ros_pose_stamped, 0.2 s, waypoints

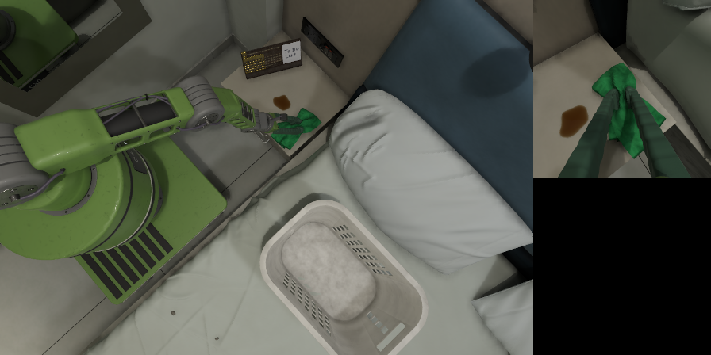R 726 -189 389, 55 -29 -79, -47 -88 0, 15. Camera 374 -401 1798, 7 9 -99, 74 -68 -1
pose: {position: {x: 0.7261, y: -0.1893, z: 0.3892}, orientation: {x: 0.918, y: -0.227, z: 0.317, w: 0.077}}
gripper: {position: 0.0153}

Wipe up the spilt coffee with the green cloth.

pose: {position: {x: 0.7291, y: -0.1773, z: 0.3852}, orientation: {x: 0.919, y: -0.223, z: 0.317, w: 0.076}}
gripper: {position: 0.0081}
